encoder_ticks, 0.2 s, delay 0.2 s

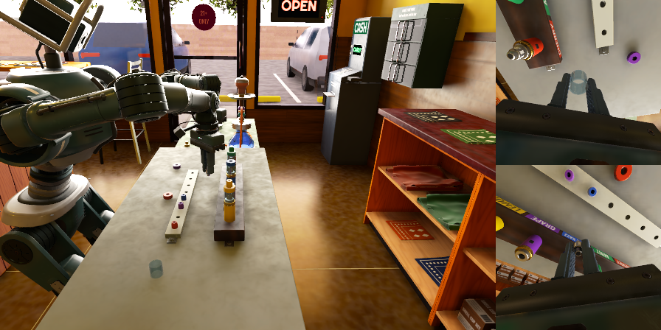R joints 107 14 -107 95 -75 76 32, 434 -7 115, 0 0 -100, -69 72 0, 13. L joints 88 55 -82 112 92 -97 -57, 423 233 130, -1 0 -100, -92 40 1, 27. Torso joints 373. Base. Camera 530 -881 506, 3 92 -40, 100 -2 2
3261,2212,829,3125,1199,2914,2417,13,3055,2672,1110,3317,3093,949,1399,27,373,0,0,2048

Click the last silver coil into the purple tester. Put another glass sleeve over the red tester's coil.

3274,2285,827,3039,1218,2962,2352,0,3085,2498,1130,3109,3090,907,1549,21,376,0,0,2048
